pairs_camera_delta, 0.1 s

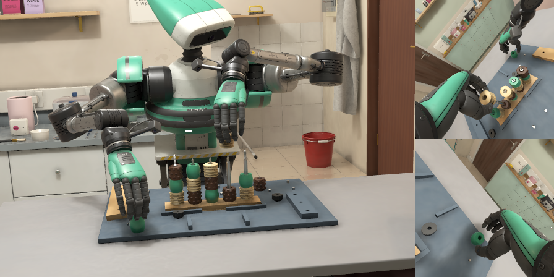R -161 162 1354, 4 98 21, 42 17 -89, 46, tips 15 16 125, 21 77 126, 4 77 126, -12 77 122, -28 79 109. L 45 -7 1473, 7 98 21, 25 -22 94, 29, tips 15 -25 124, 21 -68 126, 4 -69 125, -13 -63 122, -28 -65 109. Base. Camera 490, -5 -98 -20

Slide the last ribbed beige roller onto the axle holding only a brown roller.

R: position x=+0 y=+0 z=+0 rotation rx=-0.1 ry=+0.0 rz=+0.0 thumb thumb_x=+0 thumb_y=+0 thumb_z=+0 index index_x=+0 index_y=+0 index_z=+0 ring ring_x=+0 ring_y=-1 ring_z=+0 little little_x=+0 little_y=+0 little_z=+0 | L: position x=+0 y=+0 z=+0 rotation rx=-0.1 ry=+0.0 rz=+0.1 grip=-15 thumb thumb_x=+0 thumb_y=-4 thumb_z=-1 index index_x=+0 index_y=+4 index_z=-1 middle middle_x=+0 middle_y=+2 middle_z=-1 ring ring_x=+0 ring_y=+0 ring_z=+0 little little_x=+0 little_y=+0 little_z=+0 | base forward=+0 left=+0 turn_left=+0.0
